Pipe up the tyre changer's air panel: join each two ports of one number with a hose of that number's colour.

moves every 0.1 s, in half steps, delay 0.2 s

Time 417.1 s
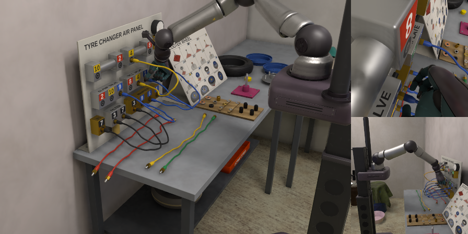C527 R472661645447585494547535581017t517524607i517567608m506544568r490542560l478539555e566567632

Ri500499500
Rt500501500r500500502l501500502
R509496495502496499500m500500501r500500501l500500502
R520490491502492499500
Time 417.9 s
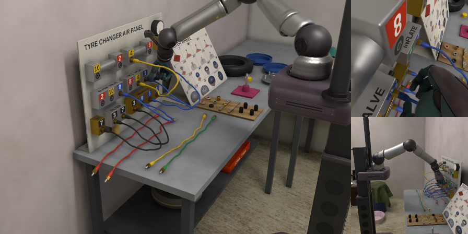C527 R475660643448585492544534583011t518529606i517566608m506543574r490540566l479539559e568565633

R598500425510458497500e561450502
R596510419510456497500e552458498
R592520415511456498500e541470499
R583526412509456499500e533484504
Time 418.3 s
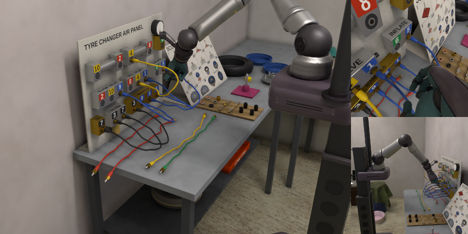C527 R492658631452587485522528593011t518529606i517566608m506543574r490540566l479539559e579556634

R572534410508456502500
R561542409509456504500
R548550407508456507500
R536554407507456508500e485560525
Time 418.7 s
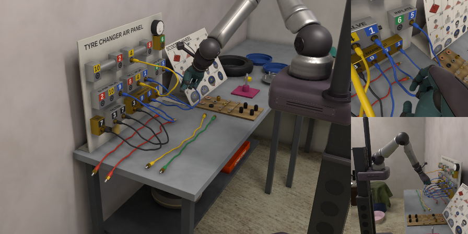C527 R506663616457588478497523597011t518529606i517566608m506543574r490540566l479539559e585552634

R523552408507456508500e475570524
R512550410506454506500e469572518
R501546414506454506500
R493544416506454506500
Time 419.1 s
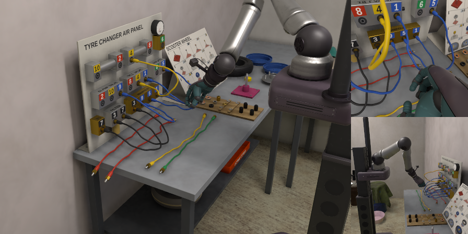C527 R512672600460587471470517594011t518529606i517566608m506543574r490540566l479539559e583561638

R483540419507456505500
R475540420507456505500
R465540419505456504500
R459544417503456505500e443554482
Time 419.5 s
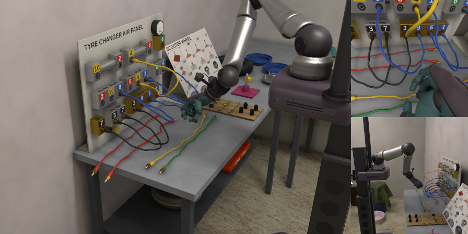C527 R510680585467587465445513583011t518529606i517566608m506543574r490540566l479539559e575571639

R452546417501456506500
R446548415502456508500
R444552415502456508500
R445558416503458510500
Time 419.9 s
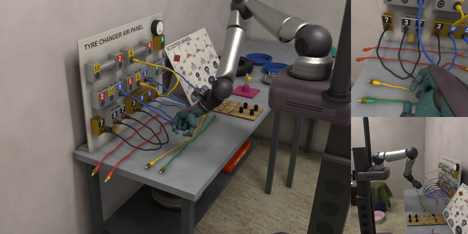C527 R503688570474587458425509565011t518529606i517566608m506543574r490540566l479539559e564580635

R455558427503464510500
R467554443505472509500
R481540463504482507500
R492522482503490505500e490530490
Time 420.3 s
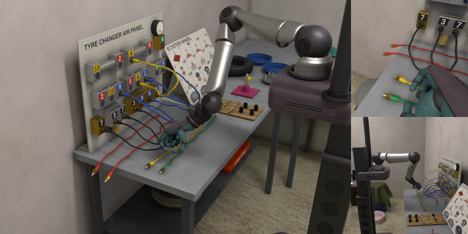C527 R494698556481587455411504545011t518529606i517566608m506543574r490540566l479539559e553591628

Re499516498
hold
hold
hold
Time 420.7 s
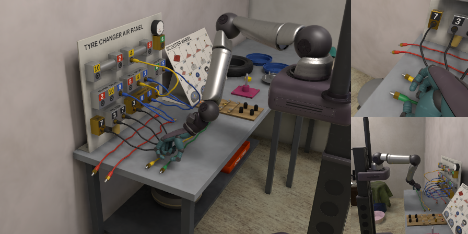C527 R492702553481587455408501540011t518529606i517566608m506543574r490540566l479539559e550597626

R498508497500502500500
R495520491503504501500
R491532484
R490536483
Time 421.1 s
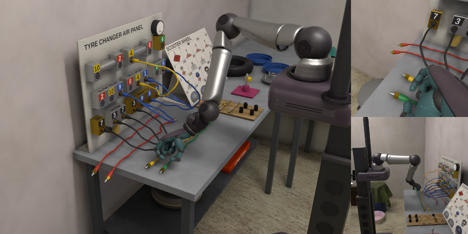C527 R491703552481587455408501540011t518529606i517566608m506543574r490540566l479539559e550597626

R491532484
R493526488
R496514493500502500500
hold
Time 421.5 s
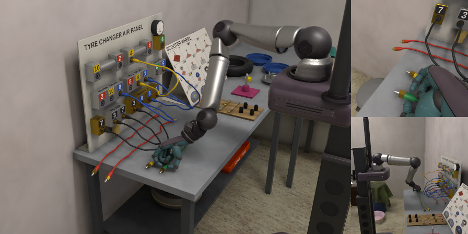C527 R489709550480588456409500541011t518529606i517566608m506543574r490540566l479539559e547603622

hold
hold
hold
hold
R502500499r500500501
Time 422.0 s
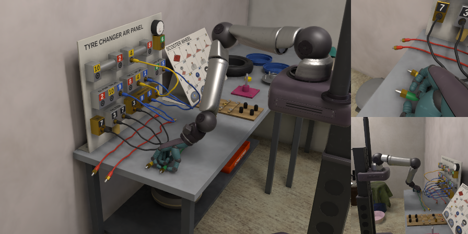C527 R489710549480588457409500542011t518529606i517566608m506543574r490540566l479539559e546604621

hold
hold
hold
R503502498t500505500i501494499
hold
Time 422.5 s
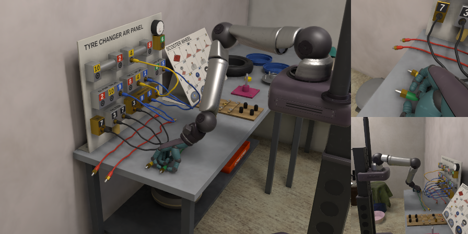C527 R489710549480588457409500542011t518529606i517566608m506543574r490540566l479539559e546605621

R502502499i501495500
Ri501495500
Ri500501500
Rt500498500i500499500
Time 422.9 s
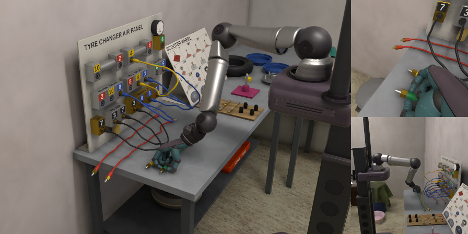C527 R489711549480588457409500542004t518533606i518560608m506543574r490540566l479539559e546605621

Rt500504498i500493497m500500499r500500498l500501499
Rt501510495i502487494m500500497r500500497l501500497
Rt501515492i503485491m500500497r500500497
Ri503486492m500500497r500500497l501501497
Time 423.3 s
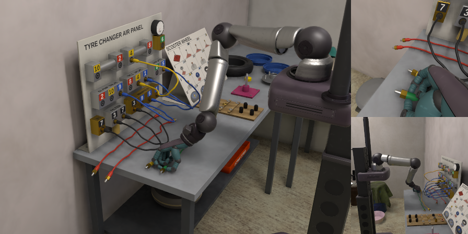C527 R489711549480588457409500542004t518533606i519560608m506543574r490540566l479539559e546605621

R503496501501500502500t501510495i502490495m500500497r500500497l501501497
R503480501502502503500t500506498i501494498m500500497r500500497
R504458502506506506500m500500497r500500497l500500498
R501426506506512506500i500493497m500500497r500500497l500500498e498454501
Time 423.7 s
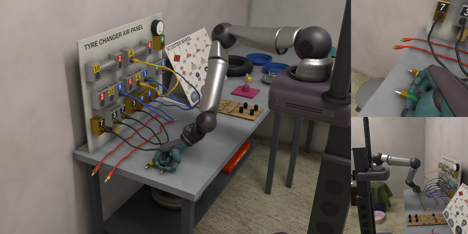C527 R489711549480588457409500542001t518534605i519557607m507543570r490540562l479540555e546605621

R502402511507518505500m500500497l500500498
R501382513505524504500m500500497r500501498l500501498
R503372517504530502500t501507496i502492495e504404500
R501366518503532501500t501509496i502490495m500501498r499501499e511400498
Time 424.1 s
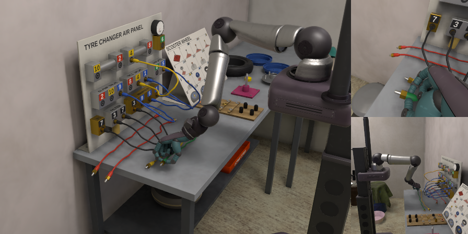C527 R489700550475589461412496547001t517534606i518557608m507543566r491540559l479540553e546598621

R502366520502534499500t501510495i502489494r499501499l500501499e515398494
R502366520501534497500t501512494i502488493m500501499e520396491
R501366522498534497500t502513493i503487492m500501499r500501499e529398490
R502366524497536495500t502515492i503486491r500501499e537400492
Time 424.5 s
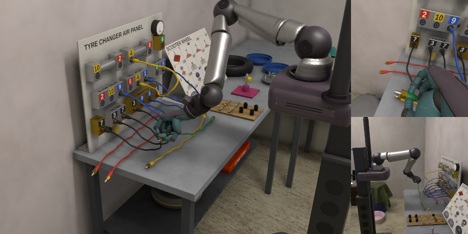C527 R488678553467589468422494563002t517534606i518557608m507544563r490541557l479541551e547581621

R503368529495536496500r500502499e544404493
R505370532495536496500e553408495
R506370538494536497500e562414499
R509374543492536498500e570422506
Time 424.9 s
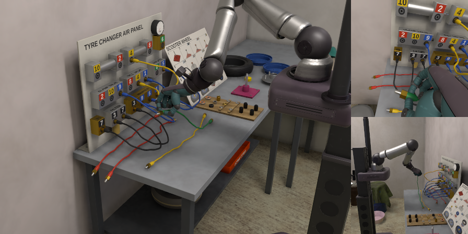C527 R488655558463589474438497578002t518535606i519557608m507545562r490542556l478542551e553563620

R513376550488536500500e578428508
R515380558487536501500e586438513
R519382565485534502500e592446516
R521388573485534502500e597458520
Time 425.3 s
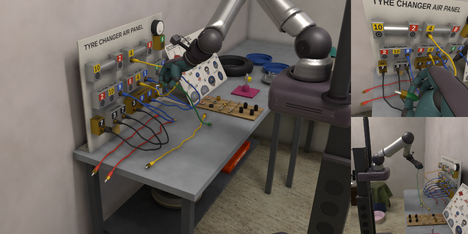C527 R489633565459589478456502590002t518535606i519557608m507545562r490543556l478542551e565549620

R523394579484534505500e598468522
R525402587483534507500
R529410594483534510500
R531420602485534511500
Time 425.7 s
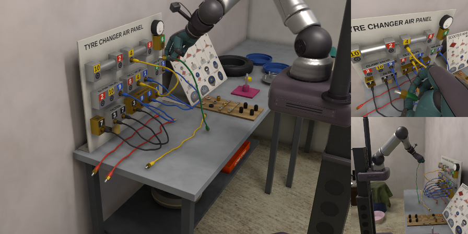C527 R492613577454586479476510596001t518535606i519557608m507545562r490543556l478542551e582540623

R533434608488536511500
R533456617494534510500
R533482622500532512500e572510516
R533514622508528509500e556514516
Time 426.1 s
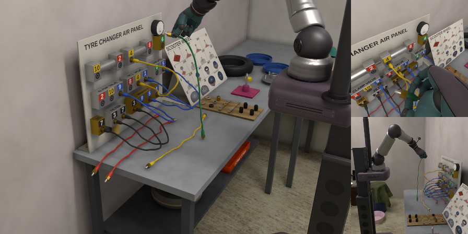C527 R496599595444581482495518598001t517535606i519557608m507545562r490543556l478542551e599538627

R530540616513524506500e539516515
R524556613513522499500e521516513
R518564612510520494500e507520517
R512566613504520491500e496528521
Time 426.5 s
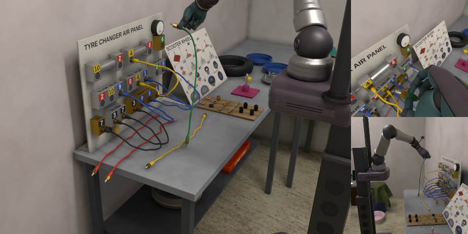C527 R501599616438578494512516598001t518535606i519557608m507545562r490543556l478542551e610540629

R509566615497520488500e489534525
R503566614491522484500e481540527
R499564614487522482500e470544529
R491566612485522481500e461550529
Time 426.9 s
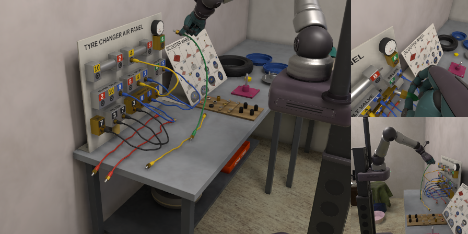C527 R503610637441581504524512596001t517535606i519557608m507545562r490543556l478542551e611545633

R483566611483520482500e453556530
R473566606487520485500e441558525
R465562594491520489500e431558521
R458552571499518494500
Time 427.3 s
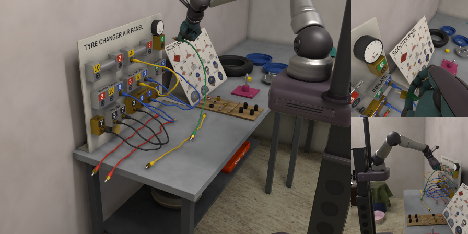C527 R502622657451587503537517591001t517535606i519557608m507545562r490543556l478542551e605553638

R458540547503516498500
R470522524
hold
Rt502510495i502489494
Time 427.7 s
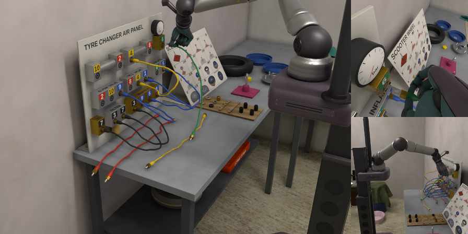C527 R496633671456590505548518586001t517535606i519557608m507545562r490543556l478542551e593562641

Rt501506498i501493497
hold
Rt501506497
Ri501493496
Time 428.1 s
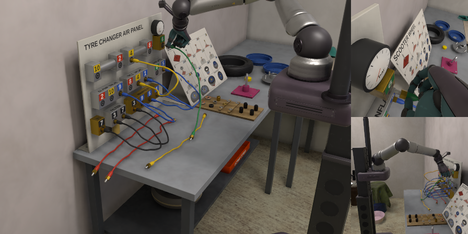C527 R494634673456590507550517585002t518534606i519557608m507545562r490543556l478542551e591564641

hold
R501498497
hold
hold
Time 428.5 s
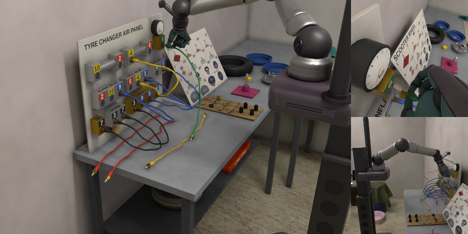C527 R494634673456590507550517585002t518534606i518557608m507545562r490543556l478542551e591564641

R499502498500506500500
R497504499500512500500
R496504500500512500500
R495502503
R493500504
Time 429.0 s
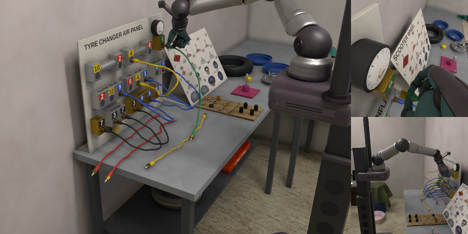C527 R493634673456590509552517584002t518534606i518557608m507545562r490543556l478542551e589564641

R493498504
R493496504
R493496504
R493494504
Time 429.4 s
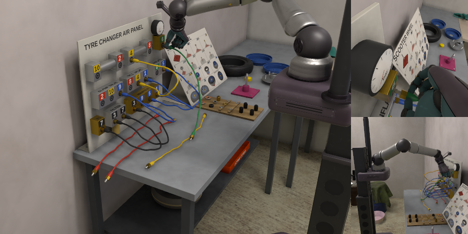C527 R492635673457590510555517582002t518534606i518557608m507545562r490543556l478542551e587565640

R493492504
R490490506t501508497i502491495
R485492506t502509496i502490494
R482494508t503511495i503488493
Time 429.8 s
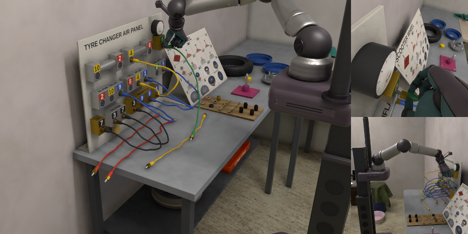C527 R491634674457590510555517582002t517534606i518557608m507545562r490543556l478542551e586565640

R479496508t503512494i503487492
R477494509t504513493i501485490
R473492506t505514493i498486491
R477494504i503485491
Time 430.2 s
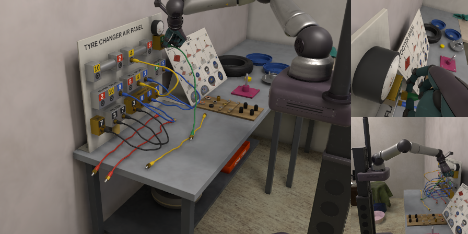C527 R490634676457590510555517581001t515535605i524557608m507545562r490543556l478542551e584566640

R479494503
R488496500
R495498496
R501498495
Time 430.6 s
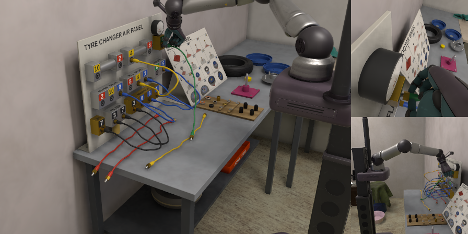C527 R489633676457590510555517581001t511536605i519558608m507545562r490543556l478542551e583566639

R505498493
R504498491
hold
R501496495
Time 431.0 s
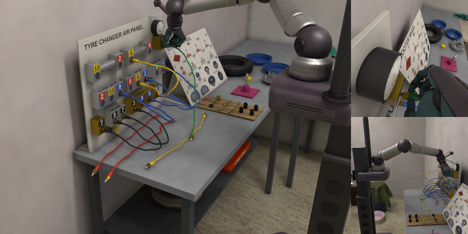C527 R489634676456589510555517582001t513535605i519557608m507545562r490543556l478542551e585565640

hold
Rt503514492
Rt504516491i503483489
R501494497t504519489i503481486
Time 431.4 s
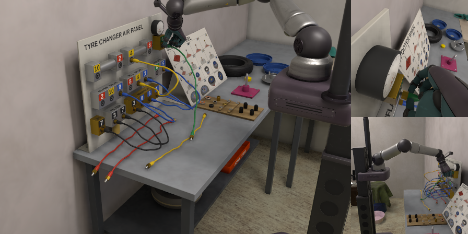C527 R489634675457590510555517582001t515535605i519557608m507545562r490543556l478542551e585565640

Ri504480486
R499494498
R496494500
R490494503
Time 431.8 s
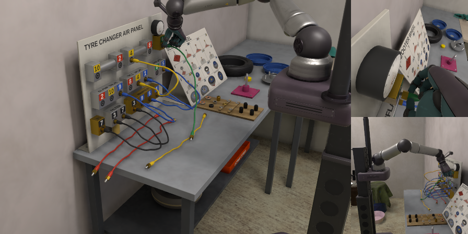C527 R489633675457590510555517582001t514535605i519557608m507545562r490543556l478542551e585565640

R485494506
R479496508
R474496508
R474496508
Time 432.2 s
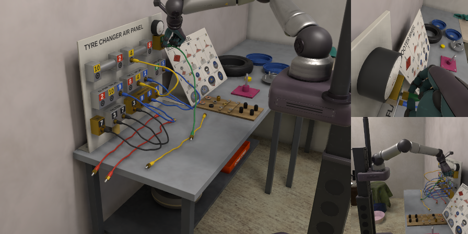C527 R489633675457590510555517582001t513536605i518558608m507545562r490543556l478542551e584565639

R478496506
R485496502
R494498497
R501498495
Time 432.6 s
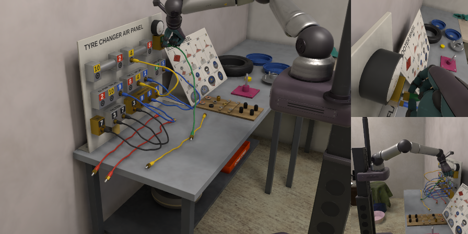C527 R489633676457590510556517581000t511536605i518558609m507545562r490543556l478542551e583566639

R504498491e509502504
hold
R500498493
hold
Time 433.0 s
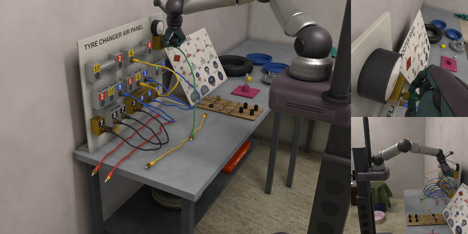C527 R489633676456589510555517582000t512536605i518558609m507545562r490543556l478542551e584565640

hold
hold
R499496494
R498496492
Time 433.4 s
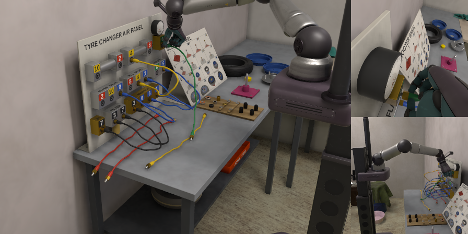C527 R489633676457590510555517582001t513536605i518557609m507545562r490543556l478542551e585566640

R496496493
R492496498
R487496501
R480496505
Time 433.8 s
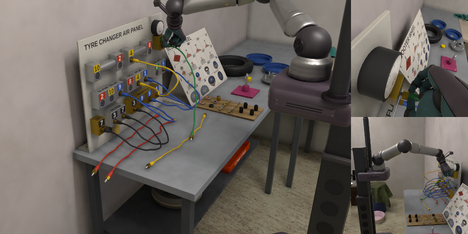C527 R489633675457590510555517582001t514536605i518558609m507545562r490543556l478542551e585566640

R473496506
R470496508
R472496507
R473496506
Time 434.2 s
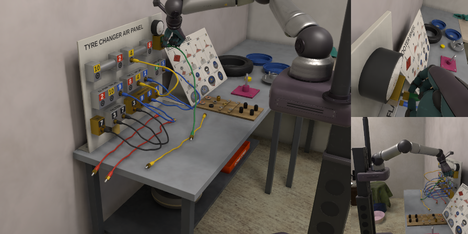C527 R489633676457590510555517581000t511536605i518558609m507545562r490543556l478542551e583567640

R482496501
R491498496
R498498492
R501498490
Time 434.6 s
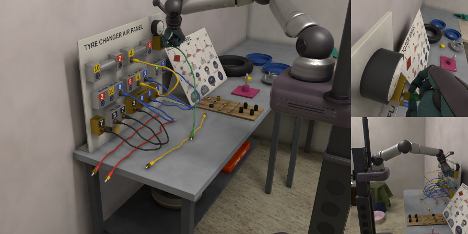C527 R489633676457590510556517581000t511537605i518558609m507545562r490543556l478542551e583567639

hold
R499498491
R498496492
hold
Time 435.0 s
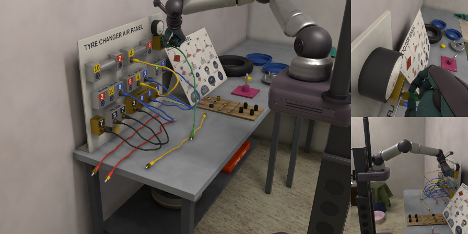C527 R489633676456589510555517582000t512536605i518558609m507545562r490543556l478542551e584566640

hold
hold
R496496493
R494496494
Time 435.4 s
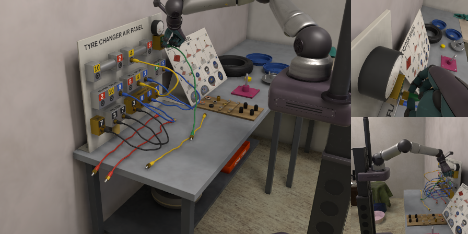C527 R489633675457590510555517582000t513536605i518558609m507545562r490543556l478542551e584565640

R491496496
R484494500
R479494503
R473494506
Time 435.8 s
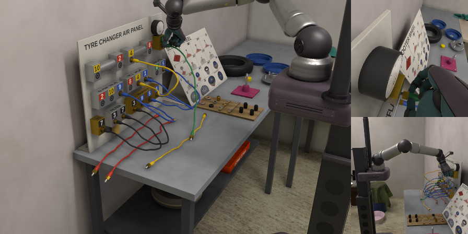C527 R489633675457590510555517582000t513536605i518558609m507545562r490543556l478542551e584566640

R468494509
hold
hold
R486494499
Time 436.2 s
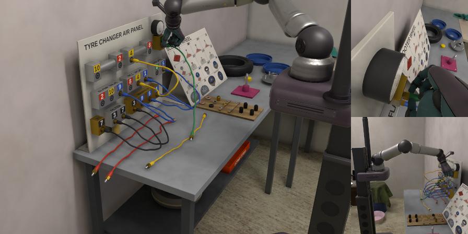C527 R488633676457590510556518581000t512537605i518558609m507545562r490543556l478542551e582567639

R494496494
R501496490
R505496488
hold
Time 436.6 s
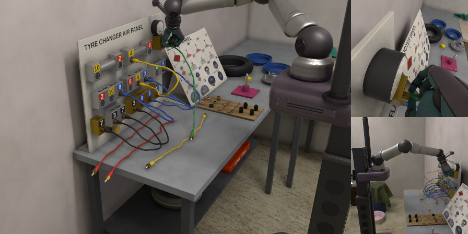C527 R488633676457590510556517581000t512536605i518558609m507545562r490543556l478542551e582566639

R504496491
hold
R502496492
hold
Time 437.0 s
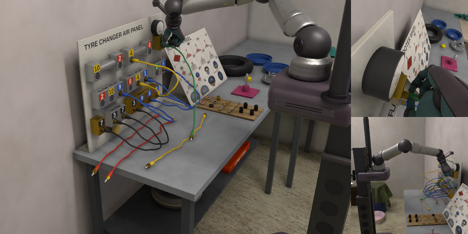C527 R488633676457589510555517582000t514536605i518558609m507545562r490543556l478542551e584565640

R502498496500500500500
hold
hold
hold
